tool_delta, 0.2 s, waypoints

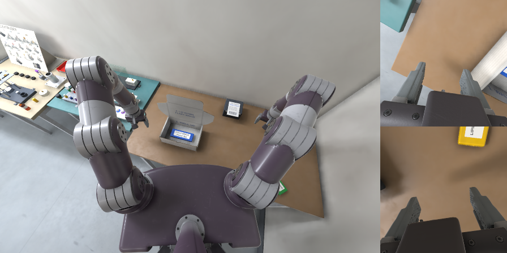R 459 760 445, 8 99 13, 87 0 -50, 85. L -289 723 420, 0 100 0, 100 0 7, 60. Base. Camera 853, 0 87 49, 100 0 0

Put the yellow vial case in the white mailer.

R549541516496506520500 L500500500 B500500500
